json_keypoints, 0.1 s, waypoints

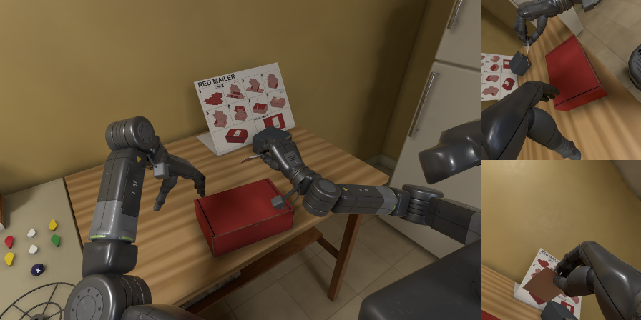R 603 7 1030, 88 10 -47, 47 5 88, 0, tips 15 42 124, 21 53 125, 4 53 125, -12 48 120, -27 51 109. L 550 266 1002, 3 15 -99, -21 97 14, 96, tips 15 13 123, 21 -107 123, 4 -108 125, -12 -108 121, -28 -105 102. Base. Camera -10 342 1496, 75 -32 -57, -40 -91 -2
{"right": {"points": [498.1, -4.6, 1086.9, 598.6, 6.7, 1021.6, 608.0, 7.7, 1039.3], "thumb": [15.3, 42.1, 123.6], "index": [21.2, 53.0, 124.9], "middle": [3.8, 52.8, 125.1], "ring": [-12.3, 48.1, 120.3], "little": [-27.1, 50.6, 109.3]}, "left": {"points": [545.9, 248.1, 1120.9, 537.7, 322.4, 1010.5, 562.1, 210.1, 994.2], "thumb": [14.7, 13.1, 122.7], "index": [20.9, -107.2, 123.4], "middle": [3.6, -107.5, 124.8], "ring": [-12.5, -108.1, 121.1], "little": [-28.2, -105.2, 101.7]}, "base": [0.0, 0.0, 0.000]}

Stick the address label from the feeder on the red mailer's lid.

{"right": {"points": [441.5, 58.3, 1086.1, 542.6, 61.1, 1020.7, 552.0, 61.4, 1038.3], "thumb": [16.9, 52.9, 119.1], "index": [20.7, 47.7, 122.8], "middle": [4.4, 48.6, 123.1], "ring": [-12.3, 47.9, 120.1], "little": [-27.0, 50.5, 109.3]}, "left": {"points": [546.6, 247.7, 1121.5, 538.3, 321.9, 1011.1, 562.6, 209.7, 994.8], "thumb": [14.8, 12.8, 122.7], "index": [20.9, -107.0, 123.4], "middle": [3.7, -107.7, 124.8], "ring": [-12.7, -107.3, 121.3], "little": [-28.0, -104.9, 101.2]}, "base": [0.0, 0.4, 0.000]}
